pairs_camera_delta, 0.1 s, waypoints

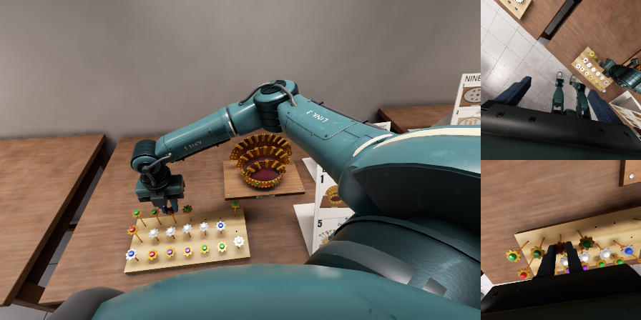R -207 141 592, -1 71 71, 99 -8 9, 21. L -409 3 209, 0 70 72, 81 -42 41, 110. Base. Head -36 46. Camera 636, 0 -70 -72

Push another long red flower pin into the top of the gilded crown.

R: position x=+1 y=+1 z=+1 rotation rx=-0.6 ry=+0.4 rz=+0.4 grip=-20 | L: position x=+0 y=+0 z=+0 | base forward=+0 left=+0 turn_left=+0.0 | head pan=+0.1 tilt=-0.1
